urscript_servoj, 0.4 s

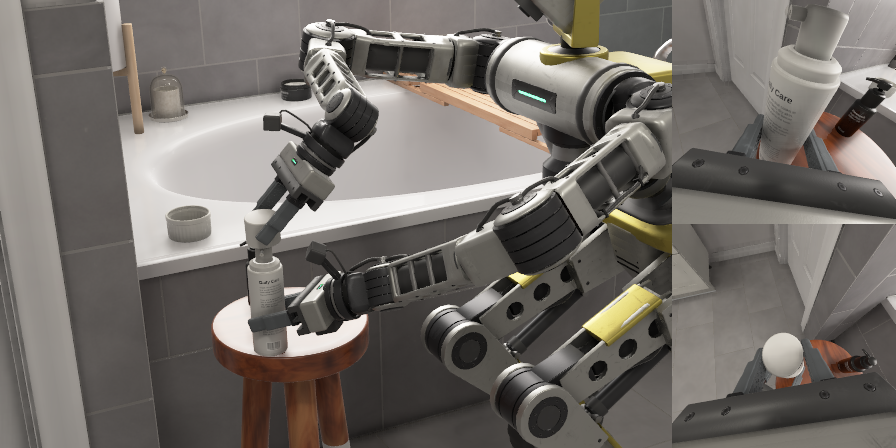R joints 100 14 -100 93 -123 85 -95, 553 -29 703, 66 -15 -74, -8 -99 13, 47. L joints 77 24 -115 91 -27 -28 116, 553 -39 554, 68 -65 -34, -69 -72 0, 51. Torso joints 89. Camera 960 1260 1227, -35 -86 -36, -92 39 -4
servoj([1.7499, 0.2382, -1.7375, 1.6305, -2.1437, 1.4877, -1.6573]) # right
rq_move(145) # right
servoj([1.3480, 0.4183, -2.0133, 1.5829, -0.4718, -0.4953, 2.0231]) # left
rq_move(136) # left
set_torso([0.089])

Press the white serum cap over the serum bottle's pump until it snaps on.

servoj([1.7444, 0.2291, -1.7449, 1.6171, -2.1423, 1.4894, -1.6637]) # right
rq_move(168) # right
servoj([1.3469, 0.4191, -2.0129, 1.5824, -0.4731, -0.4947, 2.0234]) # left
rq_move(167) # left
